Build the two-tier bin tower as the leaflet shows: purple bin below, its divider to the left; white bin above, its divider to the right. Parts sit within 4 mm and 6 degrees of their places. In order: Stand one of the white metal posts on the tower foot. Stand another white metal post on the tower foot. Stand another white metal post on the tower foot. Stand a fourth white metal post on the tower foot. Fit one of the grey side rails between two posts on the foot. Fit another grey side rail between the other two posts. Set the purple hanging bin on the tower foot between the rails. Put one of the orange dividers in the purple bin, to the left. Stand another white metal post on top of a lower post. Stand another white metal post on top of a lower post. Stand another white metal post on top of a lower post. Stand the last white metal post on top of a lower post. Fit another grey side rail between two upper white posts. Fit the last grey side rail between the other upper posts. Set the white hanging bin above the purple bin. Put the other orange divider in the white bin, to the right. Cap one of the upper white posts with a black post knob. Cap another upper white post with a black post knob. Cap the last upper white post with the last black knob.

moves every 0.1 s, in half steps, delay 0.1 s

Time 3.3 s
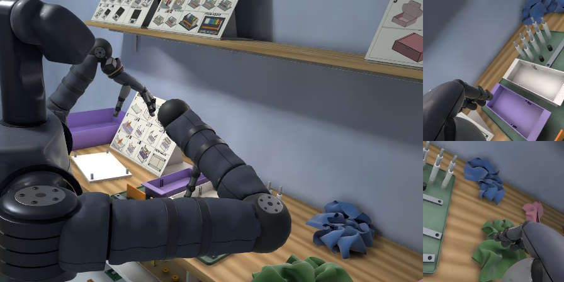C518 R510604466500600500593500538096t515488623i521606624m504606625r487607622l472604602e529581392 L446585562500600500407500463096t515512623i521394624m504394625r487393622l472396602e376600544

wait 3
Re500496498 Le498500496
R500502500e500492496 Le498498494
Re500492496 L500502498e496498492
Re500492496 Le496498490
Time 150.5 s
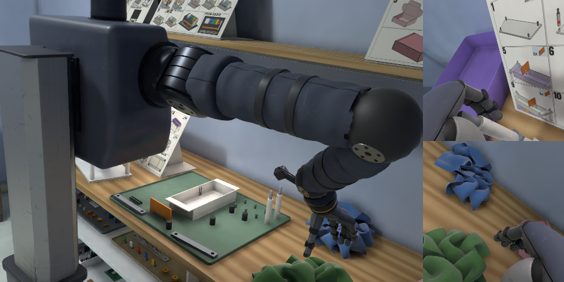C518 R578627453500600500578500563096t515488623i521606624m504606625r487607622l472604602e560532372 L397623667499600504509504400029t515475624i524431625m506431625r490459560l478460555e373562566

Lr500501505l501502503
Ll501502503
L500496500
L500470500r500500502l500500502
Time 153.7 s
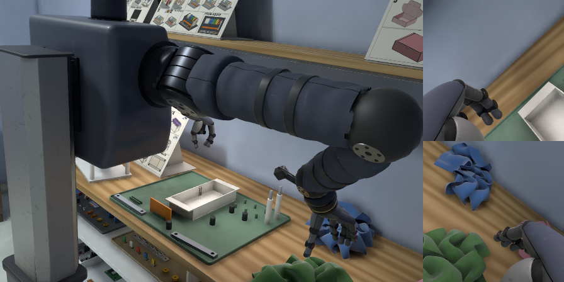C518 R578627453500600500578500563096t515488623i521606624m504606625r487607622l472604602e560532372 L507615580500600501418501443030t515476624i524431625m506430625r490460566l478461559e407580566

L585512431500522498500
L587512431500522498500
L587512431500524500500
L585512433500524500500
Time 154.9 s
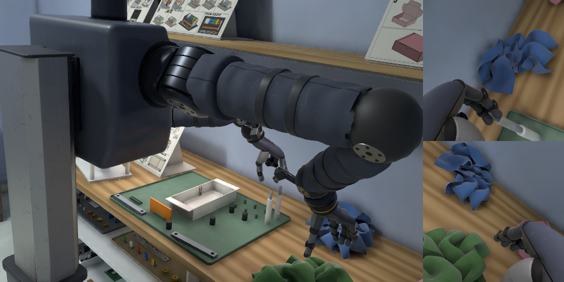C518 R579627453500600500578500563096t515488623i521606624m504606625r487607622l472604602e560532372 L560626538499600500401499490030t515476624i524431625m506430625r490460566l478461559e457581549

hold
hold
L498500502
L500504500
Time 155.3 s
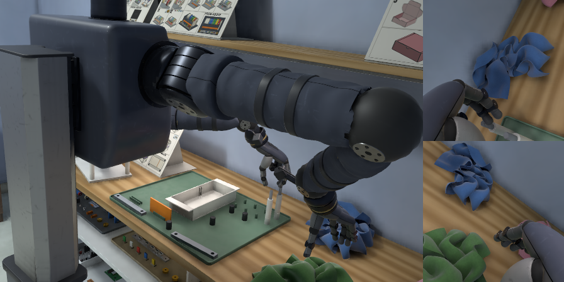C518 R578627453500600500578500563096t515488623i521606624m504606625r487607622l472604602e560532372 L561627538500600500400500491030t515476624i524431625m506430625r490460566l478461559e457581548

L500524500
L498548500
L496562500
L496566500
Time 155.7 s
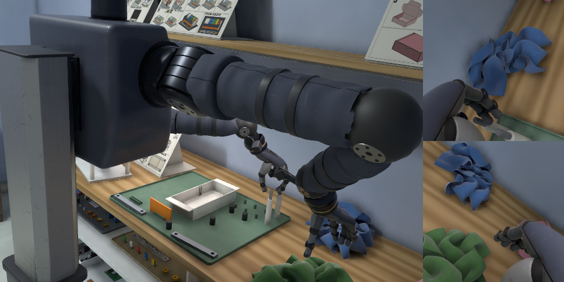C518 R579627453500600500578500563096t515488623i521606624m504606625r487607622l472604602e560532372 L560635538500600500400500491030t515476624i524431625m506430625r490460566l478461559e457584545

L498558500
L500546500
L500526500
hold
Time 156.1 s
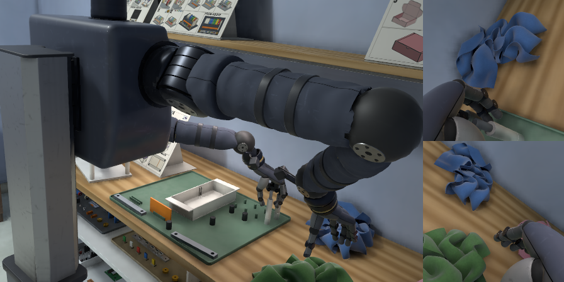C518 R579627453500600500578500563096t515488623i521606624m504606625r487607622l472604602e560532372 L560646538500600500400500491030t515476624i524431625m506430625r490460566l478461559e457586542

hold
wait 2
Lt500494500i500507500m500507500
Lt500489500i500511500m500511500
Li500511500m500511500
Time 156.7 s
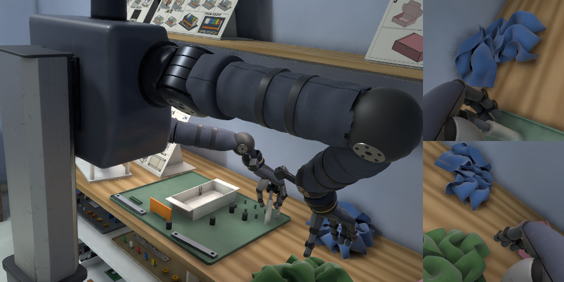C518 R579627453500600500578500563096t515488623i521606624m504606625r487607622l472604602e560532372 L560645538500600500400500491024t515473624i524434625m506434625r490460566l478461559e457587542

Lt500498500i500501500m500501500
Lt501490497i499504498m500504498r500499498l501500499
Lt502478491i498509496m499509495r500500497l501500497
Lt503474489i498513495m499513494r500500497
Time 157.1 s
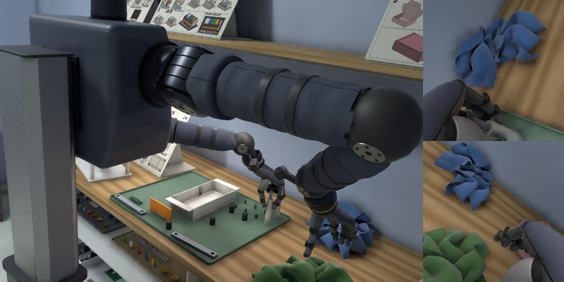C518 R579627453500600500578500563096t515488623i521606624m504606625r487607622l472604602e560532372 L560645538500600500400500491011t515466624i524440625m506440625r490460565l479461559e457587542

Li498513495m499513494r500500497l501499497
Lt503476490i497515495m500514494r500500497l501499498
Lm500513494l501499498
L498486500t502477490i497514495r500500497l500500498
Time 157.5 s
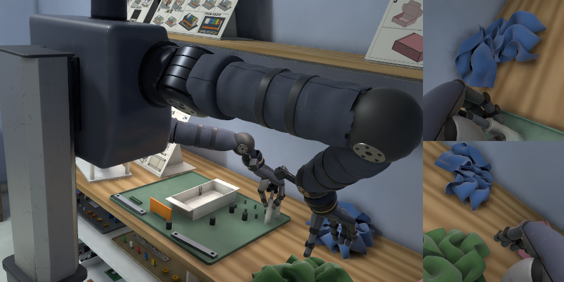C518 R579627453500600500578500563096t515488623i521606624m504606625r487607622l472604602e560532372 L560645538500600500400500491008t516464623i524441625m505441625r490460561l479460555e457587542

L498460500500498500500t502479491i497513495m500511495l500500498
L486440506500490500500t502481492i498512495m500510495r500499497l500500498e484490528
L456440516500478500500t501482494i498511496m500509496l500499498
L428452527500468500500t501484494r500499498
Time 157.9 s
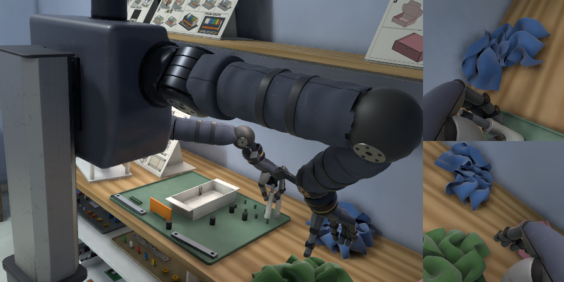C518 R579627453500600500578500563096t515488623i521606624m504606625r487607622l472604602e560532372 L558636539501600500401501485008t515464623i524441625m505441625r490459558l479460553e452586547

L410470533500464500500i498510496m500508496r500499499
L404482535500464500500r500499499l500499499
L402486535500464500500t501485495i498509497
L402486535500464500500r499499499
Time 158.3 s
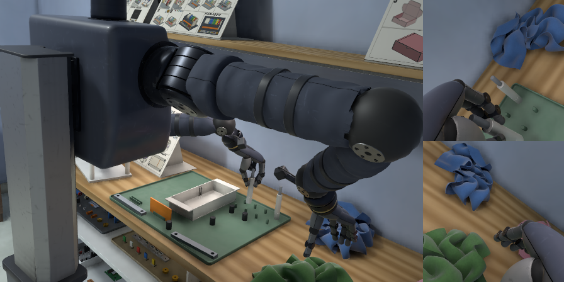C518 R578627453500600500578500563096t515488623i521606624m504606625r487607622l472604602e560532372 L539630546502600501408502460009t515464623i525441625m505441625r490458557l478459551e435591552

L402486535500464502500r499499499e422510515
L402486535500464502500e426504513
L402486535500464500500e426504509
L402486535500464500500e426502505
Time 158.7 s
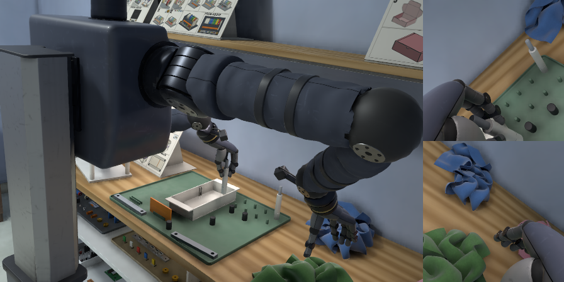C518 R579627453500600500578500563096t515488623i521606624m504606625r487607622l472604602e560532372 L518626553502600501422502437009t515465623i524441625m505441624r490458556l478458551e417593555

L402486535500464502500e428500503
L402486535500464502500e430496501
L402488535500462502500e430492501
L402486535502462502500
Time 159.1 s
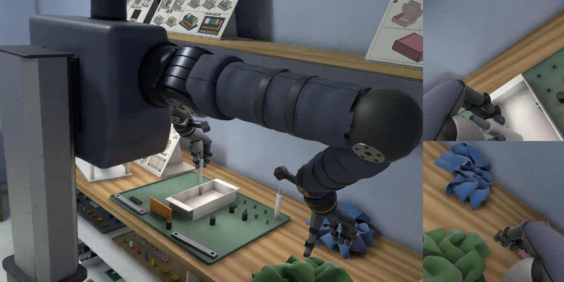C518 R578627453500600500578500563096t515488623i521606624m504606625r487607622l472604602e560532372 L497623561502600502442503418009t515465623i524441625m505441624r490458556l478458551e401592555

L402486537502464502500
L402486537500464500500
L402486535500464500500
L402486535500464502500e430468499
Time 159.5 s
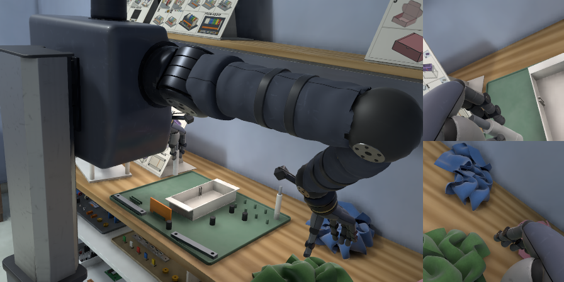C518 R579627453500600500578500563096t515488623i521606624m504606625r487607622l472604602e560532372 L476620569502600503467503406009t515465623i524441625m505441624r490458556l478458551e385588554

L402486535502464502500e432460501
L404486535502464502500
L404486535500464502500
L404484535500464500500
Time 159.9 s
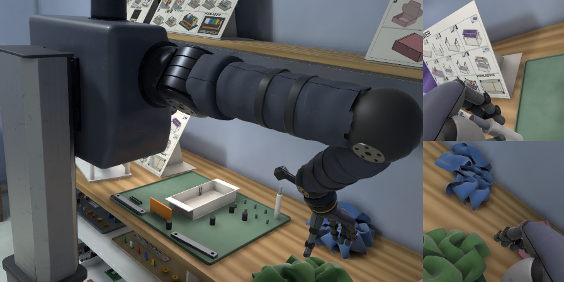C518 R578627453500600500578500563096t515488623i521606624m504606625r487607622l472604602e560532372 L455616576501600504493504400009t515465623i524441625m505441624r490458556l478458551e370579553

L402484535502464500500
L402484535502464502500e438424499
L404484535500464502500t502485495m501507497r500499500e444412501
L404484535500464502500e450396502
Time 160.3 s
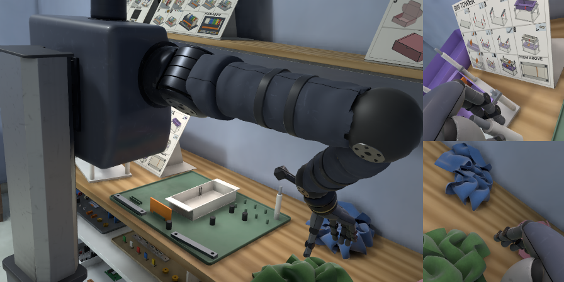C518 R578627453500600500578500563096t515488623i521606624m504606625r487607622l472604602e560532372 L433613584499600505520505402009t515465623i524441625m505441624r490458556l478458551e356562552

L402486535500464502500e460368508
L408484535502464502500
L414484533502466502500e510318526
L420488529500470500500e524346514
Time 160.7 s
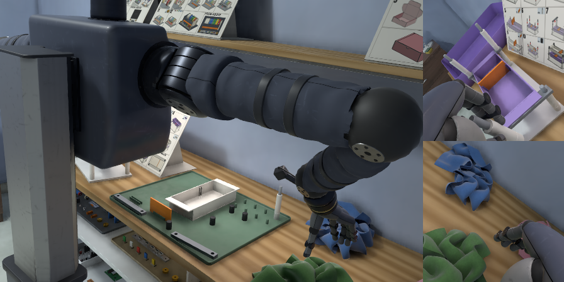C518 R578627453500600500578500563096t515488623i521606624m504606625r487607622l472604602e560532372 L413610591497600505546506411009t515465624i524441625m506441625r490457556l478458551e352529556

L434498525500474500500t502486495e514416500
L456510514500482502500m500507497e502476498
L476510506500492502500
L492504502
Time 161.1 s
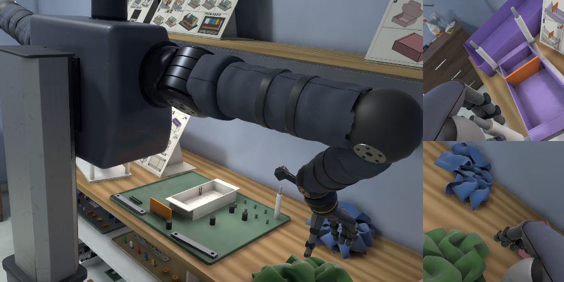C518 R579627453500600500578500563096t515488623i521606624m504606625r487607622l472604602e560532372 L401611595496600505559506420009t515465623i524441625m506441625r490457556l478458551e354517556

hold
hold
hold
hold
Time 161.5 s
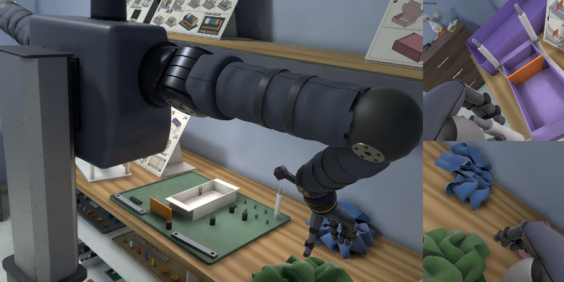C518 R579627453500600500578500563096t515488623i521606624m504606625r487607622l472604602e560532372 L401611596496600505560506420009t515465623i525441625m506441625r490457556l478458551e354517556

L500504500
L500508500498500500500
L500508500496500500500
L502508498
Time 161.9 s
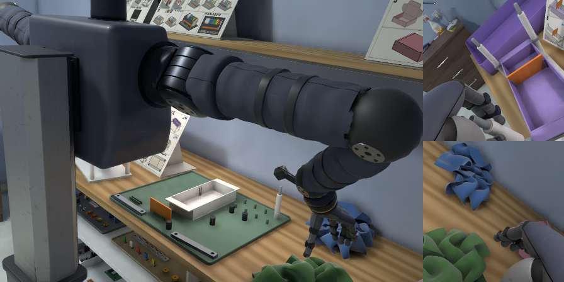C518 R578627453500600500578500563096t515488623i521606624m504606625r487607622l472604602e560532372 L400612596496600504560506420009t515465623i525441625m506441625r490457556l478458551e354519556

L502510498498500500500
L500510500
L500510500
L500512500
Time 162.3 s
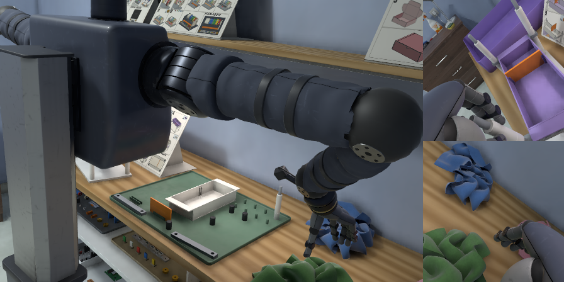C518 R578627453500600500578500563096t515488623i521606624m504606625r487607622l472604602e560532372 L401614595496600503560504420009t515465623i525441625m506441625r490457556l478458551e353522556

L500512500
L500510500
L500510500
L500512500
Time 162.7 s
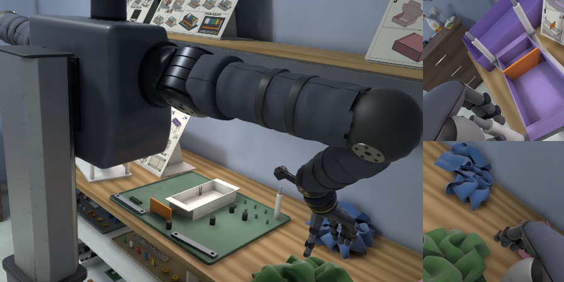C518 R578627453500600500578500563096t515488623i521606624m504606625r487607622l472604602e560532372 L401616595496600503560504420009t515465623i525441625m506441625r490457556l478458551e353526556

L500512500
L500510500
L500510498i497509496
hold
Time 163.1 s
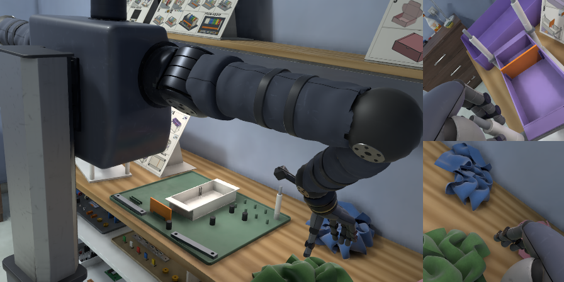C518 R578627453500600500578500563096t515488623i521606624m504606625r487607622l472604602e560532372 L401619596496600503560505420009t515465623i524441625m506441625r490457556l478458551e352529556

hold
Lt503484494i498510496m499508496
Lt503482493i498511496
L500500502m500509496
L500500500
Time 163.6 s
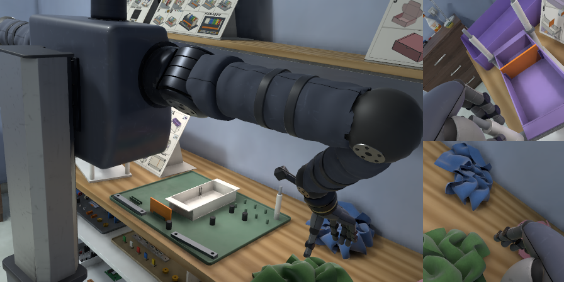C518 R578627453500600500578500563096t515488623i521606624m504606625r487607622l472604602e560532372 L401619595496600503560505420009t515464623i524441625m506441624r490457556l478458551e352529556

hold
hold
L500500500
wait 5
Le494506494
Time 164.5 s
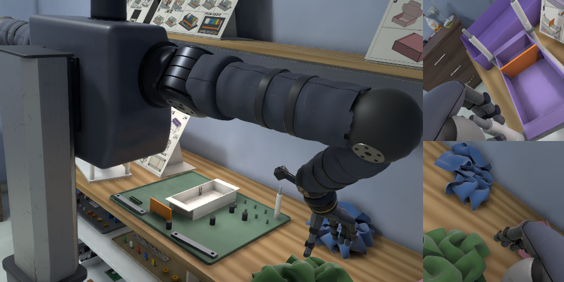C518 R578627453500600500578500563096t515488623i521606624m504606625r487607622l472604602e560532372 L401619595496600503560504420009t516465623i524441625m506441625r490457556l478458551e352529556

hold
Re500502500 Le494512494
Lt502483494
hold
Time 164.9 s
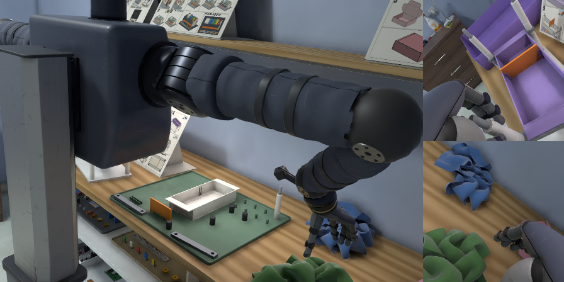C518 R578627453500600500578500563096t515488623i521606624m504606625r487607622l472604602e560532372 L401619595496600503560504420009t516465623i524441625m507441625r490457556l478458551e351531555

Le496506498
hold
hold
Re502500500 Le496506496
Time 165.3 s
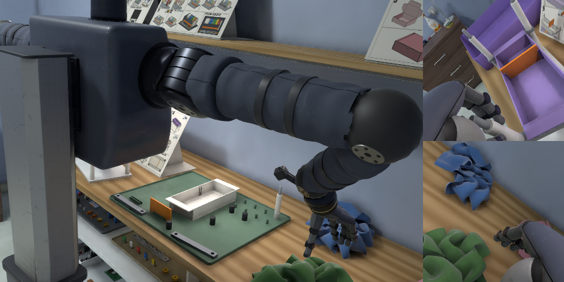C518 R578627453500600500578500563096t515488623i521606624m504606625r487607622l472604602e559532371 L401619595496600503560504420009t515465623i524441625m507441625r490457556l478458551e351532555

hold
Lt502484494i497510496m499508496
hold
hold
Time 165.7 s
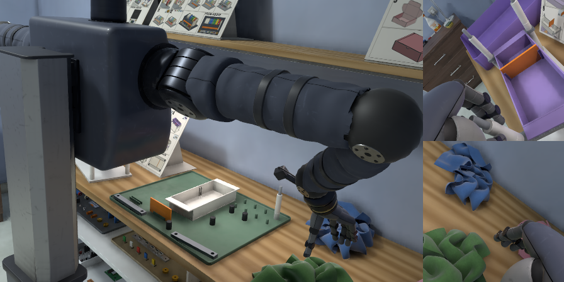C518 R578627453500600500578500563096t515488623i521606624m504606625r487607622l472604602e559532371 L401619595496600503560504420009t515465623i523441625m506441625r490457556l478458551e350532554

Lt502483494i498511496m500509496
Lt502486495i498509497m500507497
L500502500t501494498i499503499m500503499
L500504500t500501500i500499500m500499500
Lt500502500i500498500m500498500
Lt500503500i500497500m500497500
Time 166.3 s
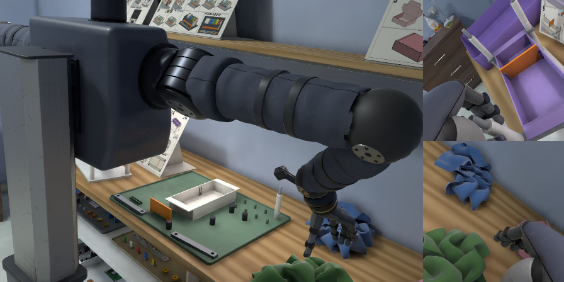C518 R578627453500600500578500563096t515488623i521606624m504606625r487607622l472604602e559532372 L401619595496600503560505420012t515466623i524439625m505440625r490457556l478458551e350533554

Lt500504500i500496500m500496500
Lt500508500i500493500m500492500r500500503l500501501e500500500
Lr500502506l501502505
L500500500t500505501m501496501r500501504l500502504e500500500
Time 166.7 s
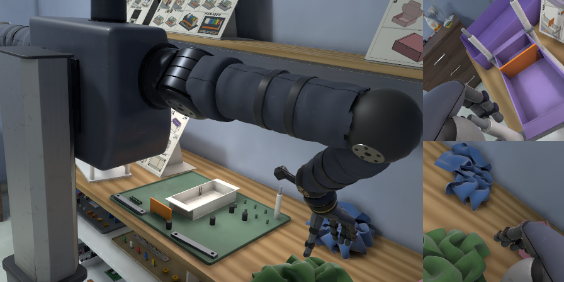C518 R578627453500600500578500563096t515488623i521606624m504606625r487607622l472604602e559532372 L401619595496600502560504420024t515472624i524433625m505434625r490457557l478459551e350533554

Lr500502505l500500504e500500500
Lr500501504l500501504e500500500
Lr500502503l501501504e500500500
L500496500m500499500r500500502
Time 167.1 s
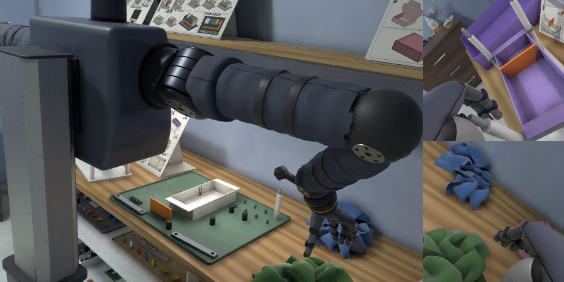C518 R578627453500600500578500563096t515488623i521606624m504606625r487607622l472604602e560532372 L401619595496600503560504420030t515476624i524431625m506431626r490459564l478461557e350533554

L500470500r500500502
L500440500
L504414498500504500500e482462476
L514404494500510500500e472486466
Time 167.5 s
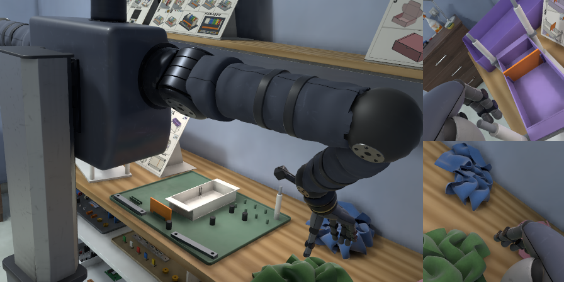C518 R578627453500600500578500563096t515488623i521606624m504606625r487607622l472604602e560532372 L401611596496600503559505420030t515476624i524431625m506430626r490460566l479461559e348527552

L548432486500520498500e488520490
L586474475498530500500
L606504473498536500500
L608518471498536500500
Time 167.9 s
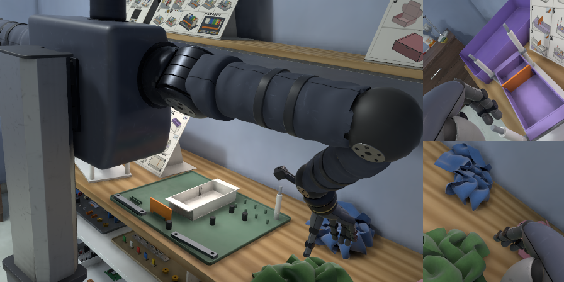C518 R578627453500600500578499563096t515488623i521606624m504606625r487607622l472604602e560532372 L413600591497600503545504411030t515476624i524431625m506430626r490460566l479461559e351534555

L608516469500534500500
L606514469500532498500
L606514469500534498500e572548547
L606516469500534498500e578544543
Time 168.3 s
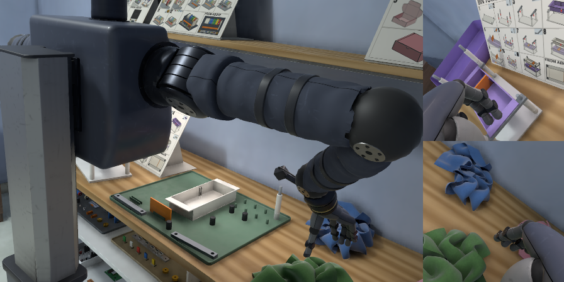C518 R578627453500600500578500563096t515488623i521606624m504606625r487607622l472604602e560532372 L437603585498600503521503402030t515476624i524431625m506430626r490460566l479461559e365545566

L606516471500534500500e580542539
L606516471498534500500
L608516469498534498500
L606514469500534498500
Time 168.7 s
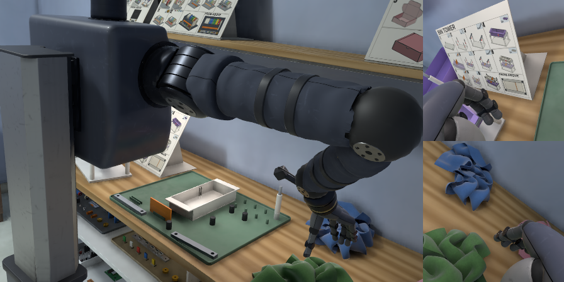C518 R579627453500600500578500563096t515488623i521606624m504606625r487607622l472604602e560532372 L460607578498600503495503400030t515476624i524431625m506430626r490460566l479461559e384555573

L604514469500534498500
L606516469500534498500e584522513
L606516469498534500500
L606514471498534500500
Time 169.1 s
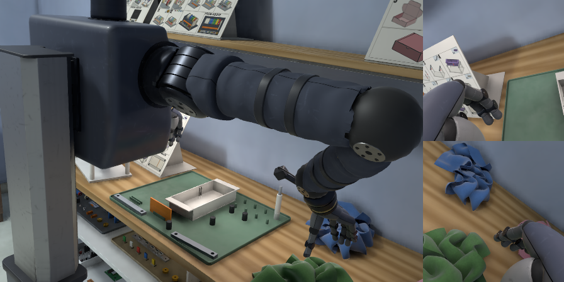C518 R578627453500600500578500563096t515488623i521606624m504606625r487607622l472604602e560532372 L483610572500600503469502405030t515476624i524431625m506430626r490460566l479461559e403561576

L606514471500534498500
L604516469500534498500
L604516469498534498500e580506491
L606514471498534500500e580500489
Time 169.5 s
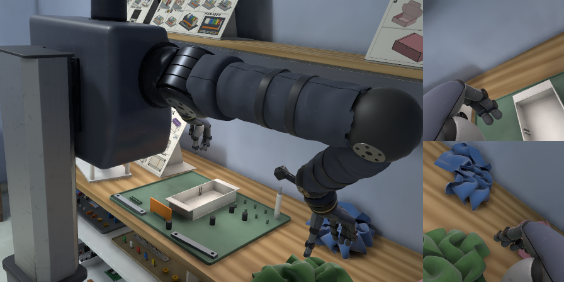C518 R579627453500600500578500563096t515488623i521606624m504606625r487607622l472604602e560532372 L507614565500600502446501416030t515476624i524431625m506430626r490460566l479461559e420564575

L606514471500534500500e578502485
L606516471500534498500e576506479
L604516469500534498500e576502475
L604516469498534498500e578498471
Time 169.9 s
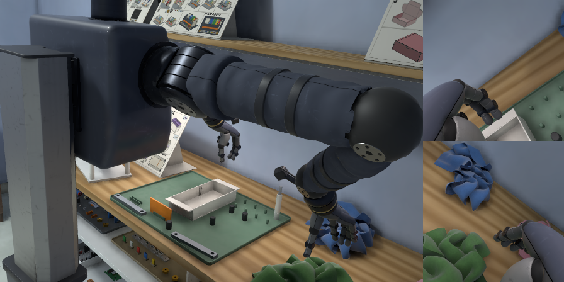C518 R579627453500600500578500563096t515488623i521606624m504606625r487607622l472604602e560532372 L530617558500600501426500432030t515476624i524431625m506430626r490460566l479461559e438564571

L606514471498534498500e578496467
L606514473500532498500e580496459
L606516471500532498500e582496451
L602518471500534498500
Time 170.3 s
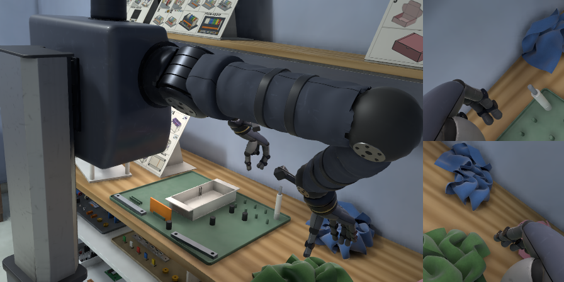C518 R579627453500600500578500563096t515488623i521606624m504606625r487607622l472604602e560532372 L553621552500600501412500453030t515476624i524431625m506430626r490460566l479461559e456563561

L584524477500528498500
L560532485500520498500
L530526494498512498500
hold
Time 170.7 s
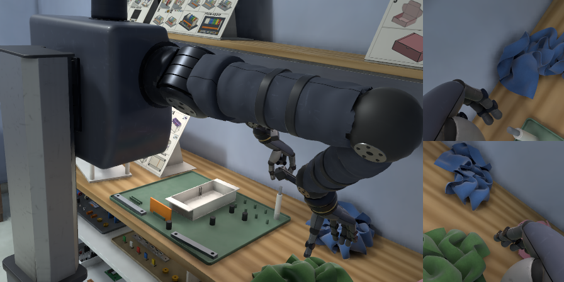C518 R579627453500600500578500563096t515488623i521606624m504606625r487607622l472604602e560532372 L570626547500600500404500471030t515476624i524431625m506430626r490460566l479461559e468564551

hold
hold
hold
hold
